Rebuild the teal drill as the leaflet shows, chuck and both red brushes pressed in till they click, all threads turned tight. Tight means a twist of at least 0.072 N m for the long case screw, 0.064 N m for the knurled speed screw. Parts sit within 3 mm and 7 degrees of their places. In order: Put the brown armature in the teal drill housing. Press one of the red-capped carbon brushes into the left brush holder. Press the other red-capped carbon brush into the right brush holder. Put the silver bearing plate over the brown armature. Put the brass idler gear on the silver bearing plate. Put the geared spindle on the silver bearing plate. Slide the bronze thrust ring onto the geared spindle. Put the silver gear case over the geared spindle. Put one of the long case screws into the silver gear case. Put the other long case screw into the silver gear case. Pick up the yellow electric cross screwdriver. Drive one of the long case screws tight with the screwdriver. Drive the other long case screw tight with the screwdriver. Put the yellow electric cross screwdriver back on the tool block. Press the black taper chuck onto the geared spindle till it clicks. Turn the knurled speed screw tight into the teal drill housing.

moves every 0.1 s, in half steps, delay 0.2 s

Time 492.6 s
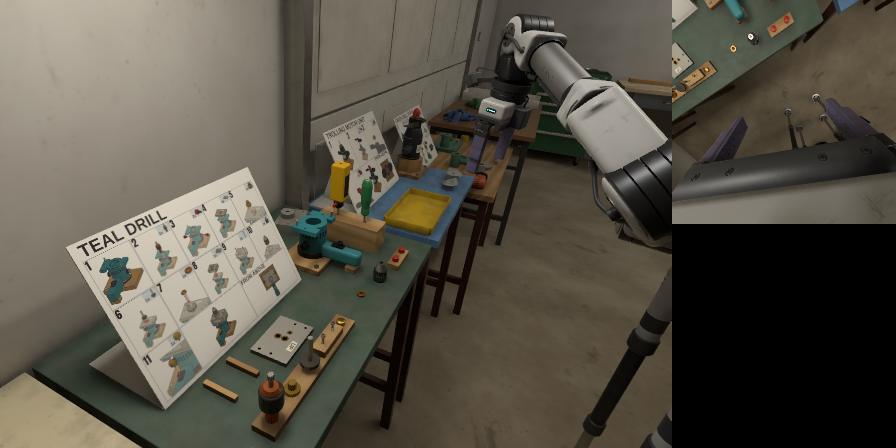C528 R577567440495599509570497571110e591542351

hold
B500501500
B501505500
B502510500
B503516500
B504520500
B505525500
B506529500
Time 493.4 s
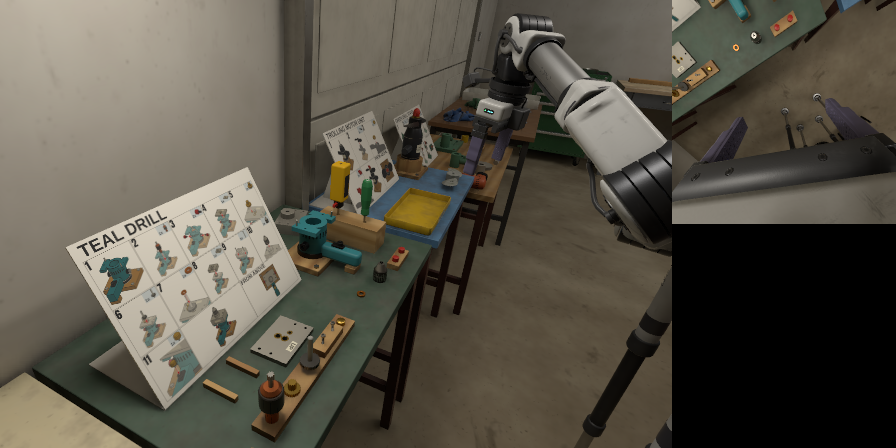C528 R575567437495599509570497571110e588542348

B507533500
B508535500
B508538500
B508541500
B509543500
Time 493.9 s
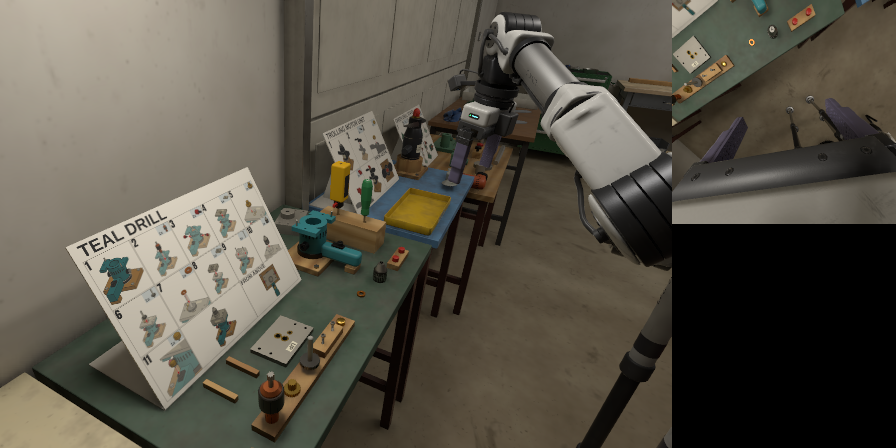C528 R564567425495599509570497571110e577542336

B509543500
B509543500
B509543500
B509543500
B508541500
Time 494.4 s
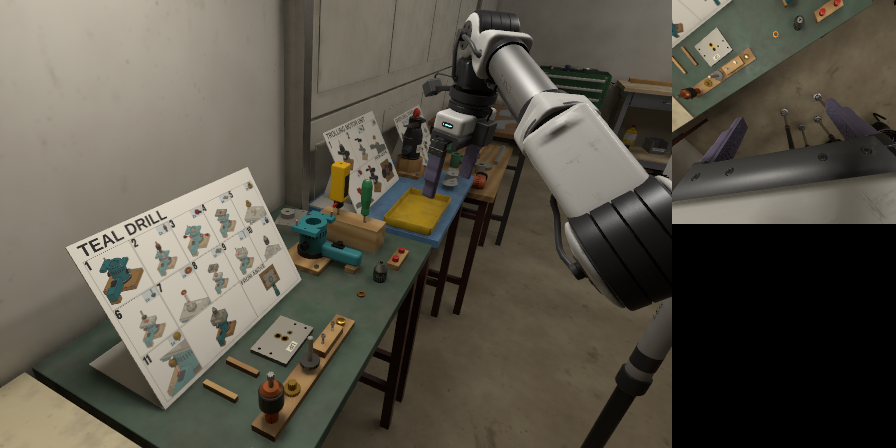C528 R549567408495599509570497571110e562542319

B508539500
B508537500
B507534500
B506530500
B505525500
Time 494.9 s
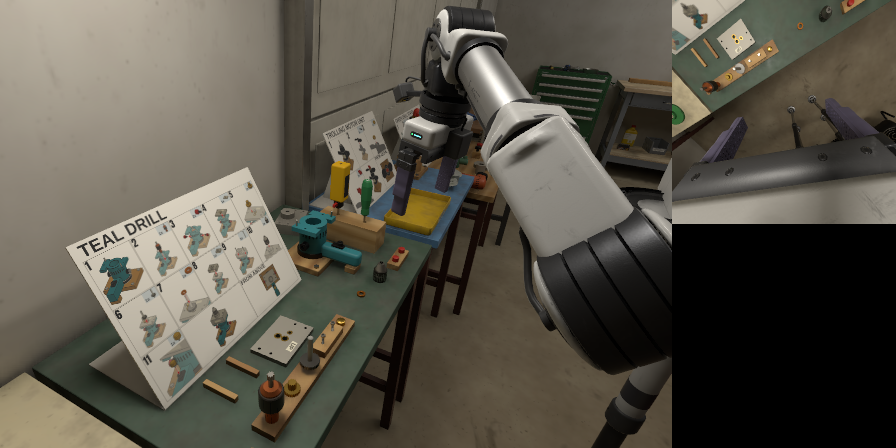C528 R534567391495599509570497571110e547542302

B504521500
B503517500
B503512500
B502507500
hold
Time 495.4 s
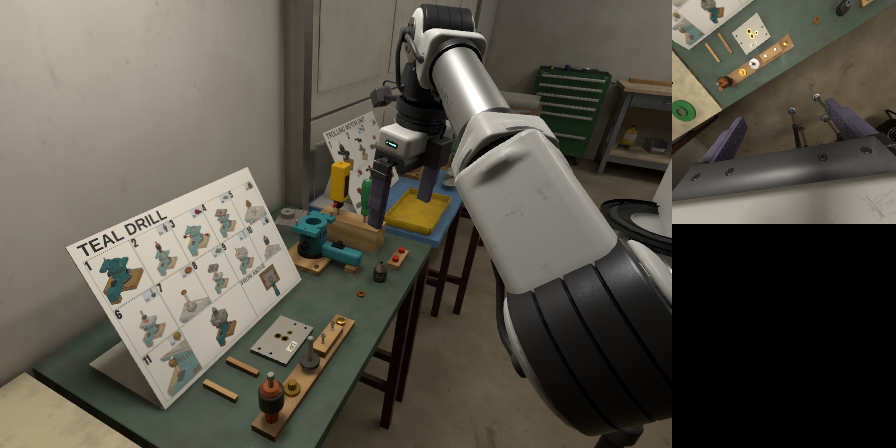C528 R525567381495599509570497571110e539542292

hold
hold
hold
hold
R491504493501496504495
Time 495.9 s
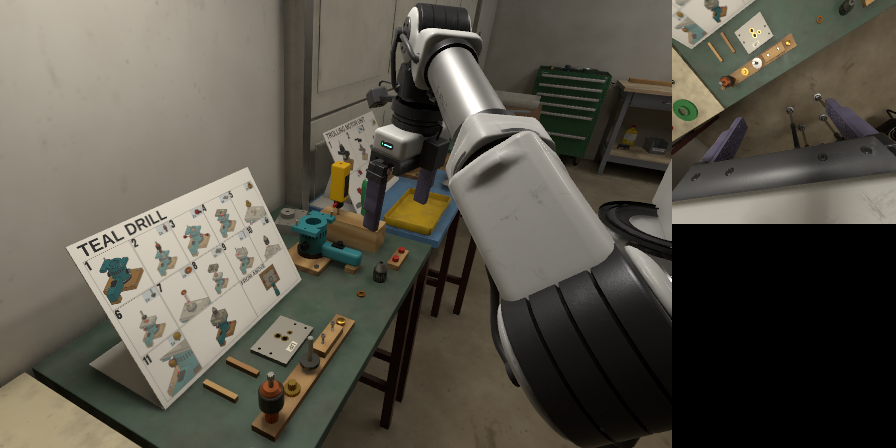C528 R524567380495599509570497571110e537542291

R477508485503490507484
R462518474504484511500
R450532466504478516472
R443544464505474519500
R442550463509472522468
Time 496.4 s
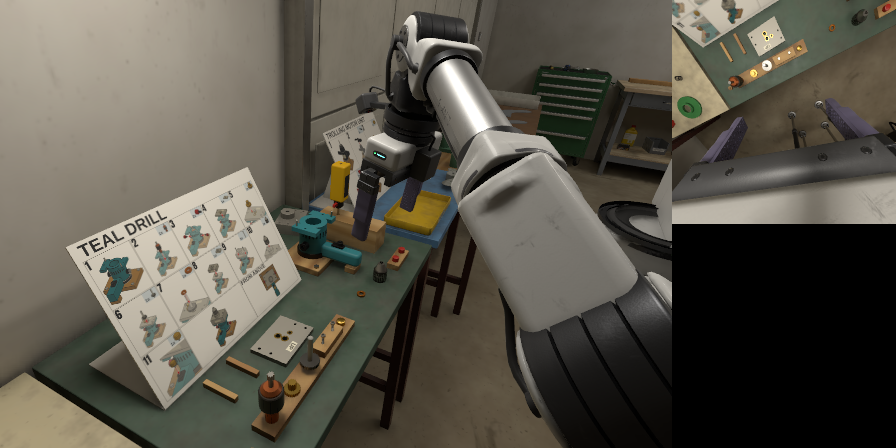C528 R518570376488599511564499577108e540544288

R445552464509472522500
R445554464507472523484
R447558465506472521500
R447560465506472521488
R450560466507472523500
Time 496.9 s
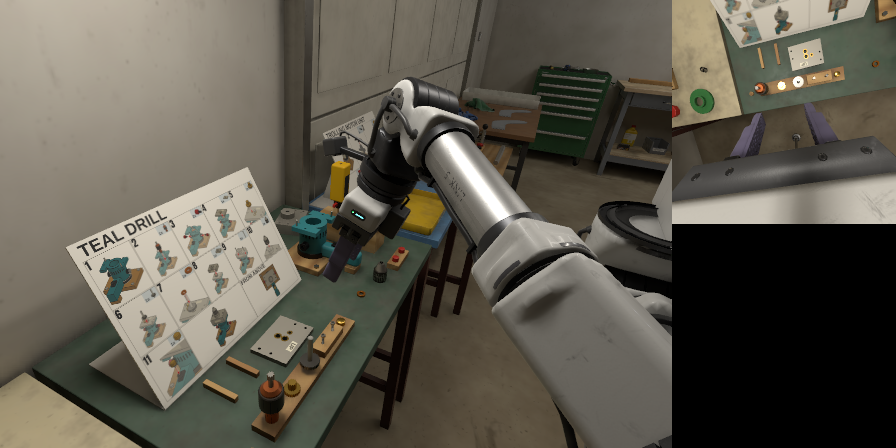C528 R503584367466593512542504591056e548553277

R450560466507472523493
R453562467506472521500
R455562468506472521500
R458562469506474521500
R461560472507480517500
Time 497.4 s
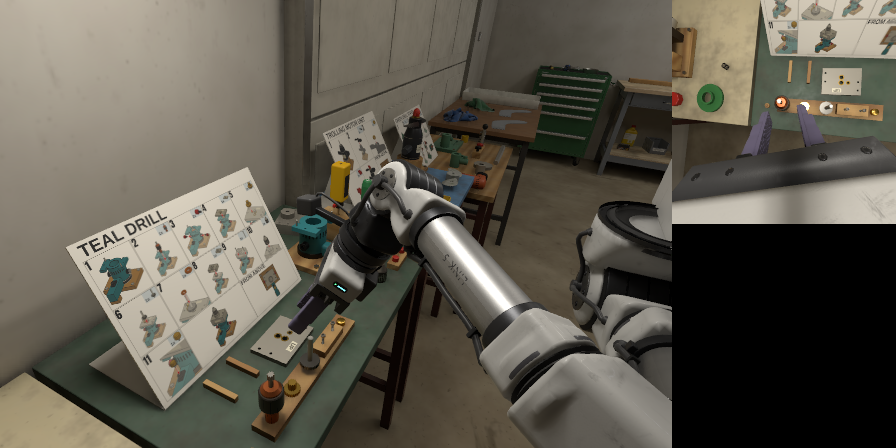C528 R489600358447584506516503599036e554562271

R470550478504486511500
R481534486502492506500
R493518494
R497506499
hold
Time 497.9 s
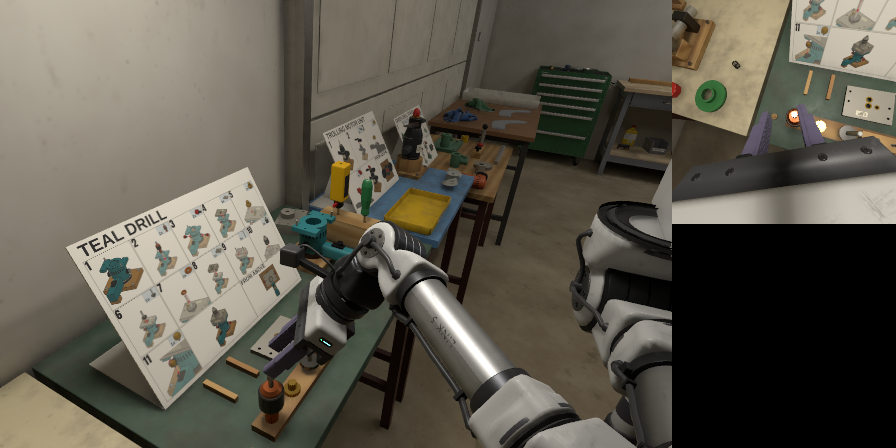C528 R481613352437578502502500600036e556572269

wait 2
R499504503
R494510507
R492520512
R491528514498498501500
R490532513
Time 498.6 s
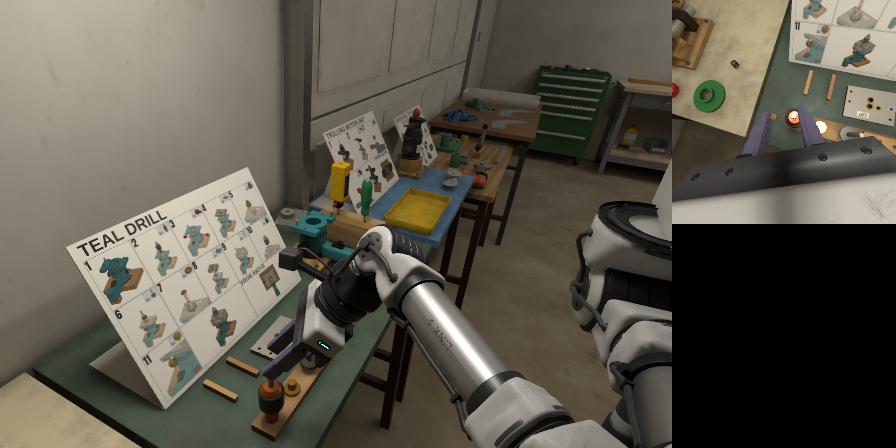C528 R481614353437578502502500600036e555573269

R493534509
R498532505
R501530502
R500522500
R500514500
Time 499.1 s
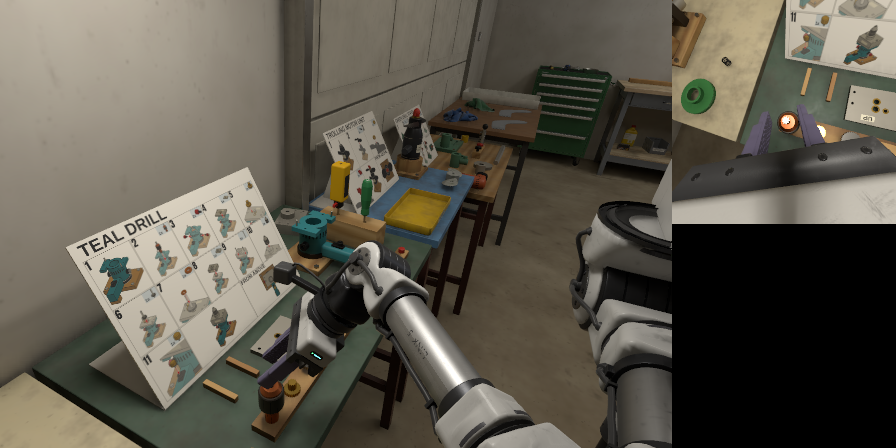C528 R479622356437578500501501600036e550577271

hold
R500502500
R500500500500500500464
hold
hold
hold
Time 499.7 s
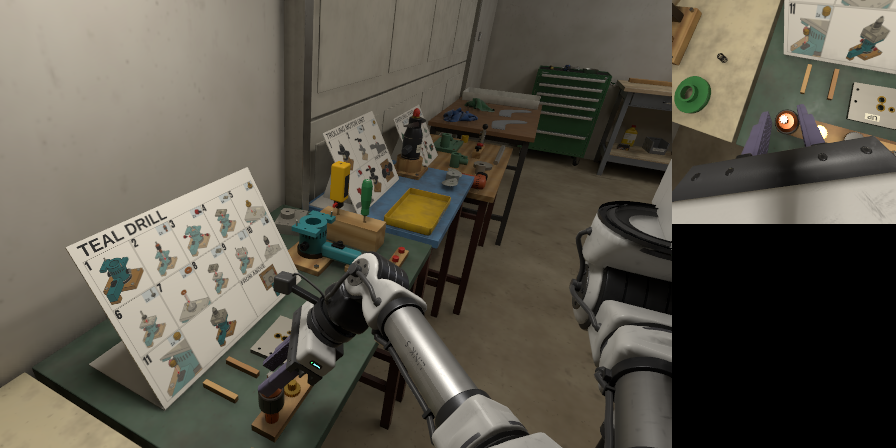C528 R479626356437578501502501600036e550579271

hold
hold
hold
hold
R500492500
R501480502
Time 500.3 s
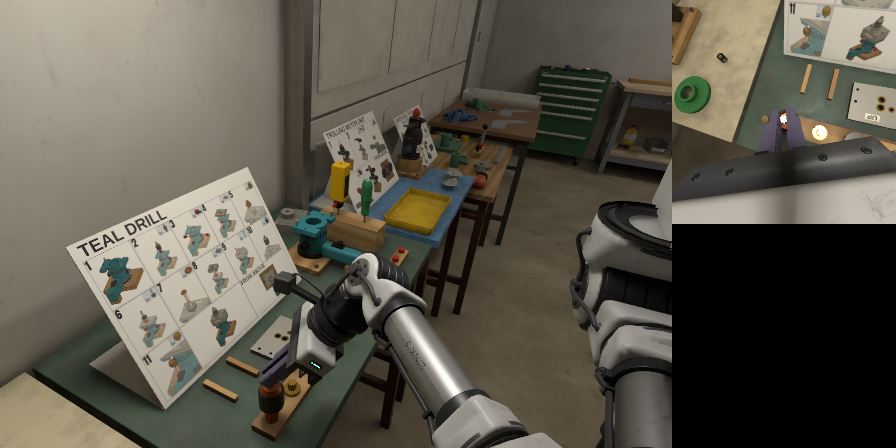C528 R479626356437578501502500600009e550579271

R500462511501504502500
R503450525501506502500
R505446550500512500500
R505448573500516500500
R507456588501520502500
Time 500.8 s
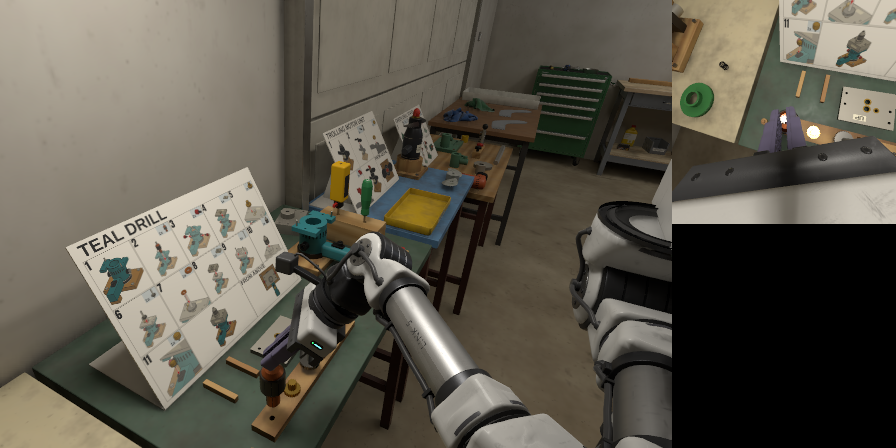C528 R479618359437578503505500600009e549576272

R508462596501522502500
R507466600500522500500
R508468602500522500500
R509470604501524502500
R511470603501524502500
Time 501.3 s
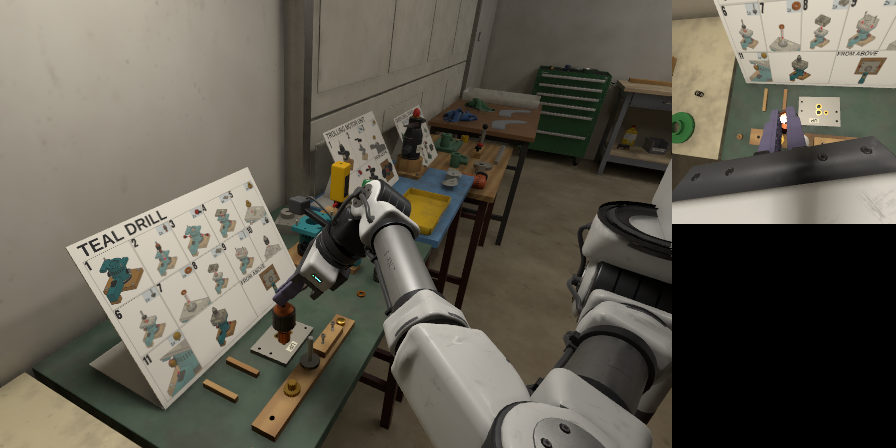C528 R481607384439578514523500597009e534569284

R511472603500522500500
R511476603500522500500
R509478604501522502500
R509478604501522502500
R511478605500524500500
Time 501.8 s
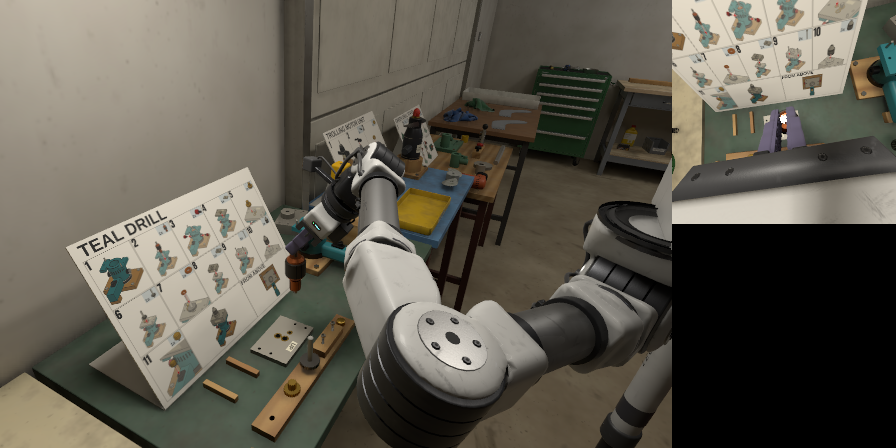C528 R484601412443578527543501590009e519564304

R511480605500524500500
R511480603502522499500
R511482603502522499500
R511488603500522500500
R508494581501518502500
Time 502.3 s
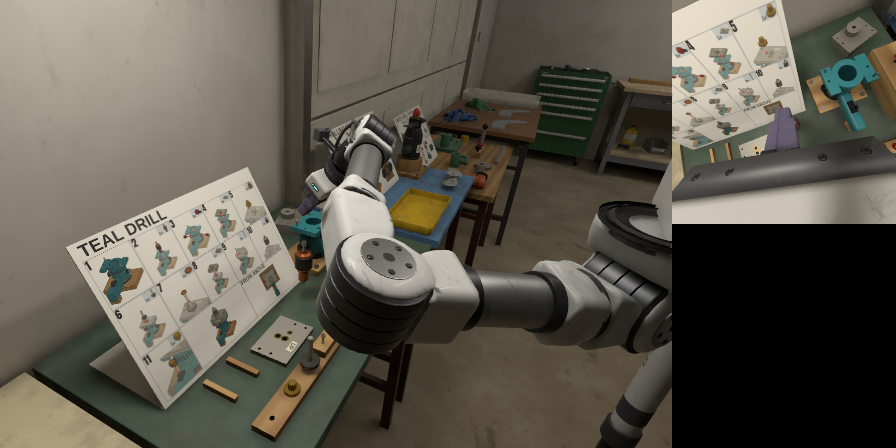C528 R488595440450578538561500579000e510561326

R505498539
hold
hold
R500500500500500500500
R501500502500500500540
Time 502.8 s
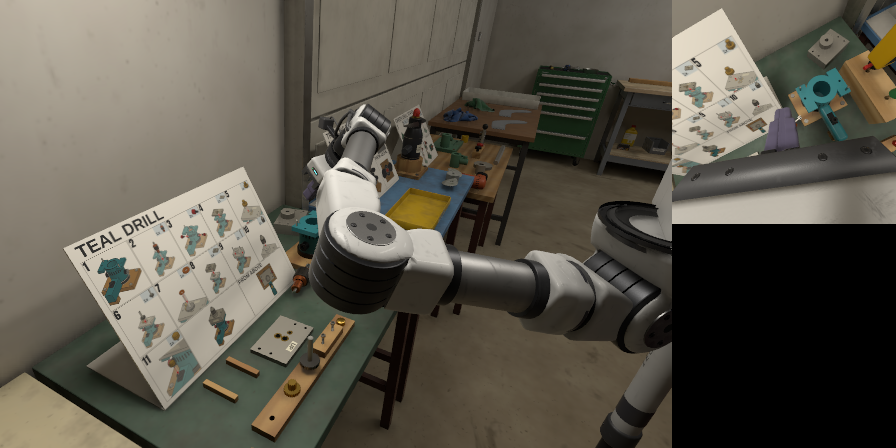C528 R489594453454577543569501573000e507561339

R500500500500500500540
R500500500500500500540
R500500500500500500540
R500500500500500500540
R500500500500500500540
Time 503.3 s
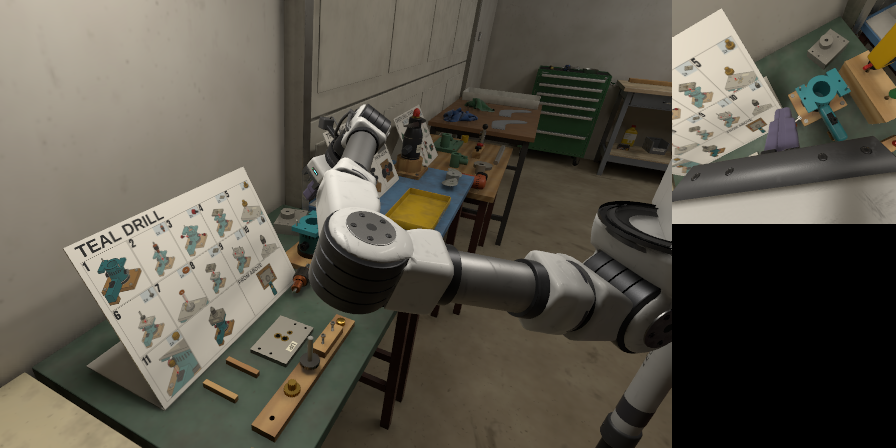C528 R489594454454577543569501573004e507561339

R500500500500500500540
R500500500500500500540
R500500500500500500535
hold
hold
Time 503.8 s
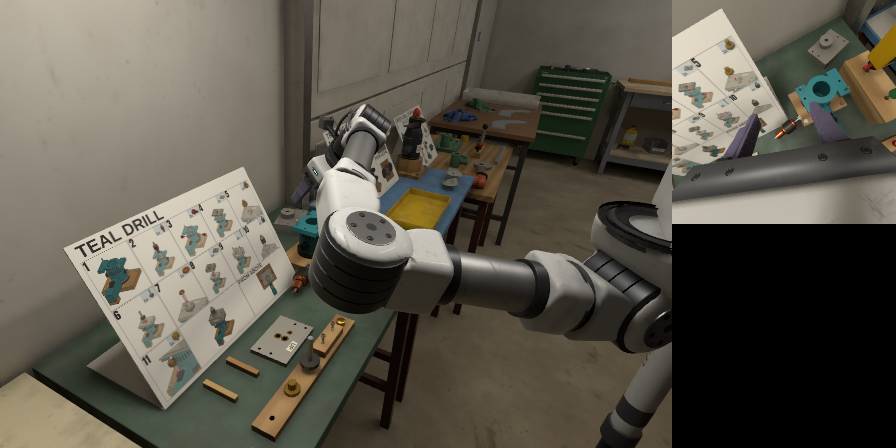C528 R489594454454577543569501573076e507561339

hold
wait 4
R496508495500508500495
R494520490500518500483
R492540484497532499500
R491554482497544499470
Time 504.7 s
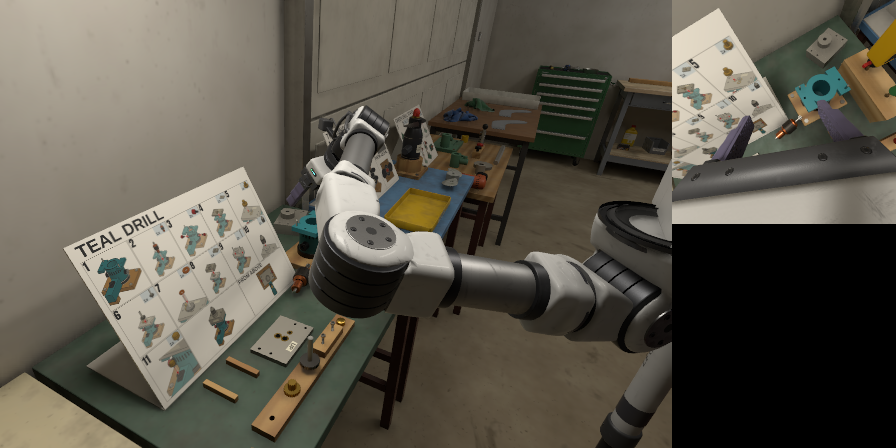C528 R489595453455577545571501570090e507562338

R490564480497550499500
R492570480497554499472
R493572481497556499500
R495574483497556499489
R495574483497556497500
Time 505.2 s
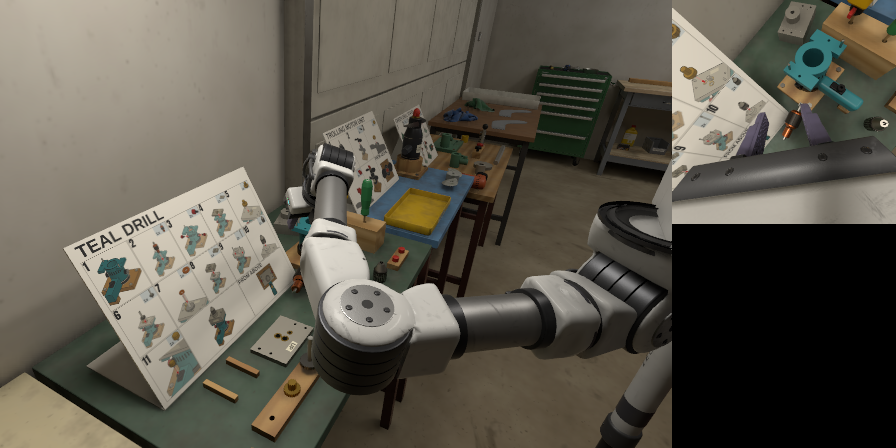C528 R487611448478579557594502534045e508575326

R495572481497556497496
R497572482497552499500
R498568484500544500500
R497554488500532500500
R498538490498520501500
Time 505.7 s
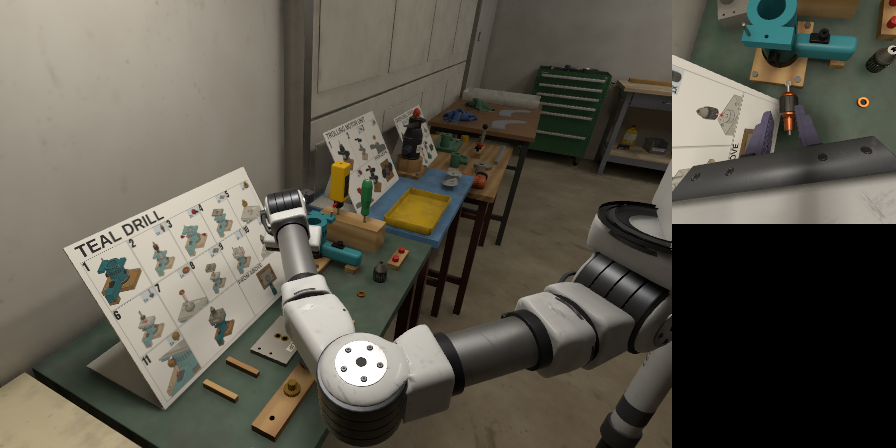C528 R485630443508581559599500486031e510591323

R500520496
hold
R498500501500500500500
hold
hold
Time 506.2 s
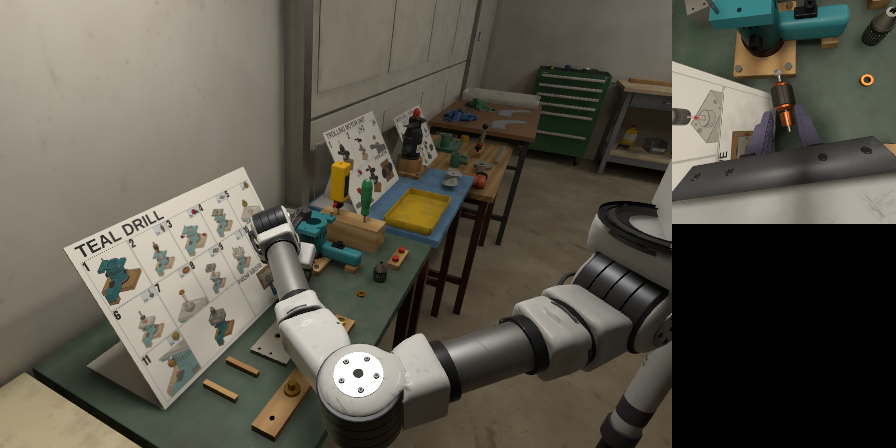C528 R485637442515581557596500473031e510597325

hold
R499506498
R499514498
R499524498500498500500
R499532498
R499534498
